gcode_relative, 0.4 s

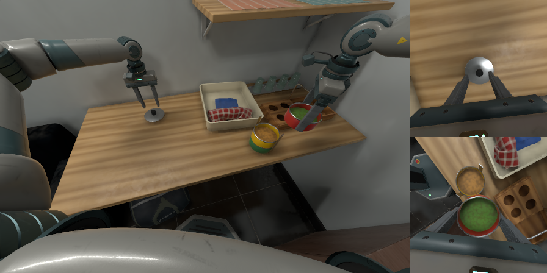R 550 -298 181, 0 0 -100, 94 -33 0, 110. L 655 371 83, -1 0 -100, -34 94 0, 60. Base. Head 8 52. Camera 130 11 546, 61 9 -79, 14 -99 0

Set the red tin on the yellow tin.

T1 G91 G1 X-0.6 Y-1.3 Z-0.7 A0.0 B0.0 C0.0 S90.0
T2 G91 G1 X-0.2 Y0.5 Z-0.1
